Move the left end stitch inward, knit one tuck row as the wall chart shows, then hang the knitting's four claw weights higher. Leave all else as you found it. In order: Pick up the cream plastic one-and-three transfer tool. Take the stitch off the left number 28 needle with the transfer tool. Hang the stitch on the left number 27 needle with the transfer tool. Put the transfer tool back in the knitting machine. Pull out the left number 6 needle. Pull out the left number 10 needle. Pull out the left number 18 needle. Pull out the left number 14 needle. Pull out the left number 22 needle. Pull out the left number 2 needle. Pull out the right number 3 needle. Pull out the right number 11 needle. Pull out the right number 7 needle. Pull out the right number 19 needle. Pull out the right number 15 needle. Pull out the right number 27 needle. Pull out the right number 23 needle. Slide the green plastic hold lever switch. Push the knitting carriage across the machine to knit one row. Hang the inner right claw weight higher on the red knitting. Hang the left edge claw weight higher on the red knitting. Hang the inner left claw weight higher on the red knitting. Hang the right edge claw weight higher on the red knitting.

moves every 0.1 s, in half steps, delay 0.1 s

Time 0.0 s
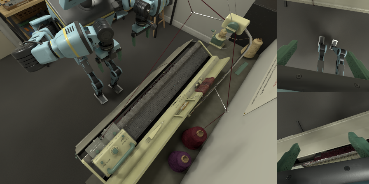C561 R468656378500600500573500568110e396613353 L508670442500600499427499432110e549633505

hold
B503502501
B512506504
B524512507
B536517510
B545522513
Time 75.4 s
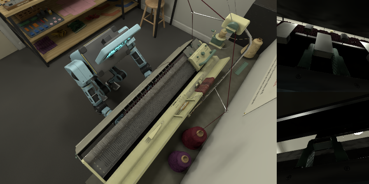C561 R490722329510401490567499575038e424796377 L548720395512401492433498426037e525784474

hold
hold
hold
R498492501 L498492501
R495486504 L495484504
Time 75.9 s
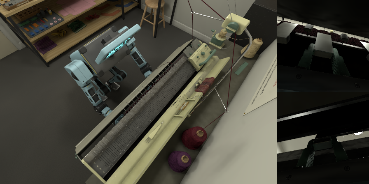C561 R490722329511401490567500575038e424796377 L548720395512401492433498426037e525784474

R491482508 L491482508
R489484509 L489484509
R494486502 L497488503
R505488493 L506488495e509488495
R511490491 L512490490
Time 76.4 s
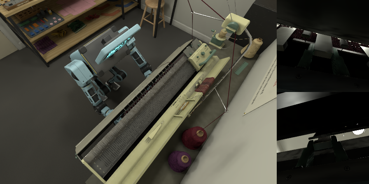C561 R488718330511401490567499575038e423797378 L547716396512401492433498426037e525785475

R513496491 L512496490
R509502495 L508502493
R503504497 L503504497
R502506499 L502506499
R502508499 L502508499
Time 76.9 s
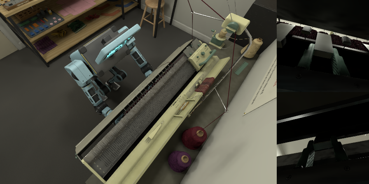C561 R490717328510401490567499575038e426795376 L549716394512401492433498426037e526782473

hold
hold
hold
hold
hold
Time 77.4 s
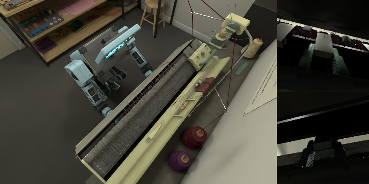C561 R490717328510401490567499575038e426795376 L549716394512401492433498426037e526782473

hold
hold
hold
R500502500 L500502500
R498500501500500500515 L498500501501500502515
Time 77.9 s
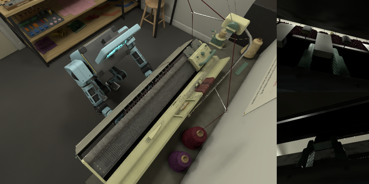C561 R490717328510401490567499575038e426795376 L549716394512401492433498426037e526782473

R498500501
hold
hold
R500502500 L500502500
R500512500 L498512501
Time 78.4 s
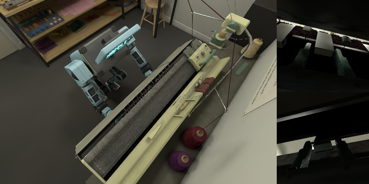C561 R490717328510401490567499575053e425795376 L549716394512401491433498426052e526783474

R498524501e487504498 L498526501
R497546503e484510503 L497546503
R497564503 L495564504
R497572503 L497574503
R495572504 L495576504
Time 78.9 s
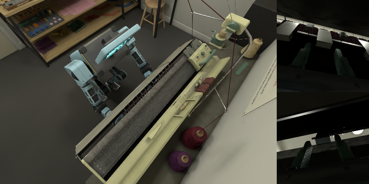C561 R490727329510401490567499575053e423797378 L548726395512401491433498426052e524785475

R494574505 L492574507
R491574508 L492574512e487514506
R480568517 L484566524
R470558526 L477558538
R457544536 L468542551
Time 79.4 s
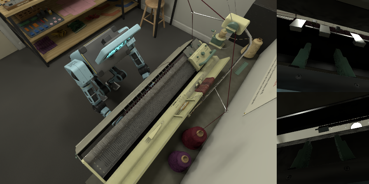C561 R487746331510401490566499575053e419801382 L546746398512401491433498426052e520791477

R448530544 L461526562
R438520553 L455516573e495534580
R430514557 L450514580
R426514561 L448514584
R426514564 L447514585
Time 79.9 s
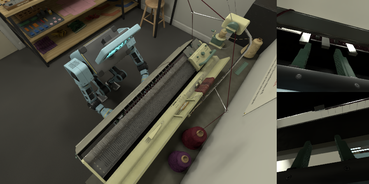C561 R472755344510401490566499575053e403810393 L535753416513401491433498426052e517801497

R430512560 L450512580e488514581
R441510551 L458510571
R457508536 L469508550
R473506523 L481504530
R488502510 L490502513
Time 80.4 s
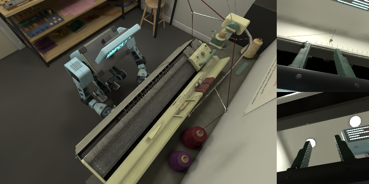C561 R455757359510401490566499575053e385813406 L523756436513401491433498426052e513805518

R497500503
R500500500
hold
hold
hold
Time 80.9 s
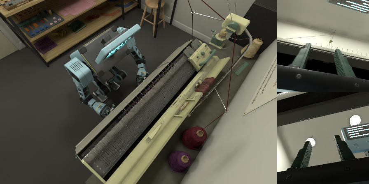C561 R453758360510401490566499575053e383813407 L521756437512401491433498426052e513805519

hold
hold
hold
hold
hold
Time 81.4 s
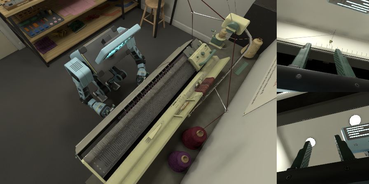C561 R453758360510401490566499575053e383813407 L521756437512401491433498426052e513805519

hold
hold
hold
hold
hold
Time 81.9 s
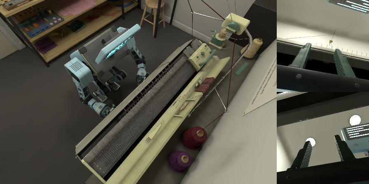C561 R453758360510401490566499575053e383813407 L521756437512401492433498426052e513805519

hold
hold
hold
hold
hold
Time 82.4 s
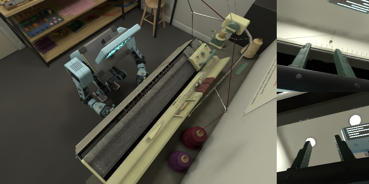C561 R453758360510401490566499575053e383813407 L521756437512401492433498426052e513805519

hold
hold
hold
hold
hold
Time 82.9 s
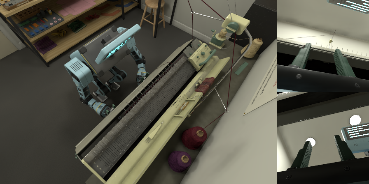C561 R453758360510401490566499575053e383813407 L521756437512401491433498426052e513805519

hold
hold
hold
hold
hold
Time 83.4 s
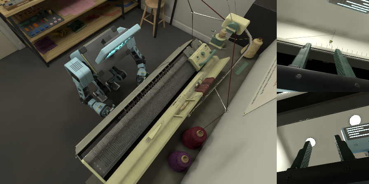C561 R453758360510401490566499575053e383813407 L521756437512401491433498426052e513805519

hold
hold
hold
hold
hold
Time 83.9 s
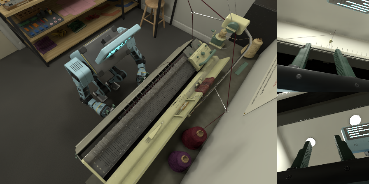C561 R453758360510401490566499575053e383813407 L521756437512401491433498426052e513805519

done
